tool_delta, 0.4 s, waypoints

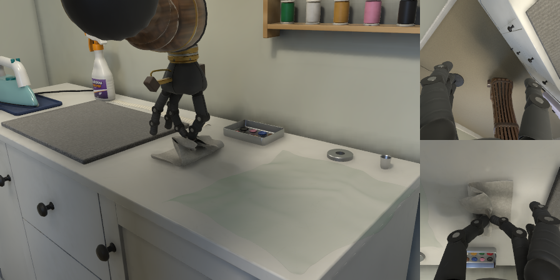R -56 264 780, 0 100 0, -79 0 61, 0, tips 0 -11 145, 23 77 145, 0 7 147, -23 77 145. L -694 84 863, 0 100 0, 100 0 3, 126, tips 0 76 145, 23 -74 147, 0 -74 147, -23 -74 147. Camera 314, -1 34 94, 100 4 0

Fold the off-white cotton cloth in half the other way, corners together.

R499509510t500507497i500500500m500489495r500500500 L501499501
